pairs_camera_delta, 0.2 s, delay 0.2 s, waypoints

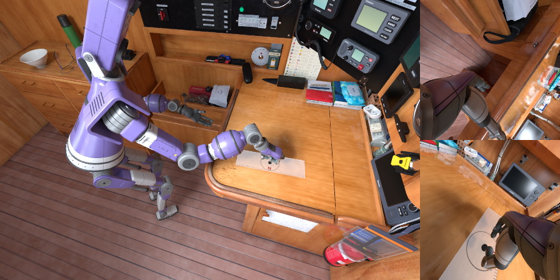R 299 99 989, 8 62 78, 97 13 -20, 12, tips 17 27 105, 18 66 106, 7 44 71, -10 40 64. L -13 -141 1235, 84 23 -49, -37 -41 -83, 96, tips 15 12 123, 21 -106 124, 4 -106 125, -13 -107 121. Camera 958, -6 -62 -78

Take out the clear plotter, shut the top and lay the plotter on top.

R: position x=+1 y=-49 z=-63 rotation rx=-1.7 ry=+5.8 rz=-4.4 grip=+5 thumb thumb_x=+0 thumb_y=-3 thumb_z=+1 index index_x=-1 index_y=+3 index_z=+2 middle middle_x=+0 middle_y=+0 middle_z=+4 ring ring_x=+0 ring_y=+0 ring_z=+2 | L: position x=+0 y=+0 z=+0 rotation rx=-0.1 ry=+0.3 rz=-0.2 grip=-1 thumb thumb_x=+0 thumb_y=+0 thumb_z=+0 index index_x=+0 index_y=+1 index_z=+0 middle middle_x=+0 middle_y=+0 middle_z=+0 ring ring_x=+0 ring_y=+0 ring_z=+1
